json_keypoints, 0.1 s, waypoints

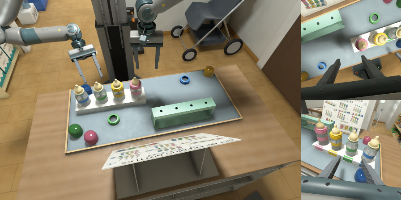R 421 -97 106, 79 31 -53, 36 -93 0, 74. L 471 176 207, 0 0 -100, -10 -100 0, 76. Base. Camera 1077 115 764, -59 8 -80, 12 99 1
{"right": {"points": [325.7, -134.3, 169.3, 403.8, -53.6, 106.2, 437.9, -140.9, 106.2]}, "left": {"points": [470.7, 176.2, 327.5, 466.1, 128.2, 207.6, 475.6, 223.7, 207.4]}, "base": [0.0, 0.0, 0.000]}

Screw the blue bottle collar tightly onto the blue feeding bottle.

{"right": {"points": [362.1, -199.9, 170.0, 436.5, -115.9, 106.7, 474.2, -201.8, 106.5]}, "left": {"points": [451.6, 243.4, 306.3, 464.7, 197.0, 186.3, 439.1, 289.5, 186.2]}, "base": [-0.4, 0.4, 0.000]}
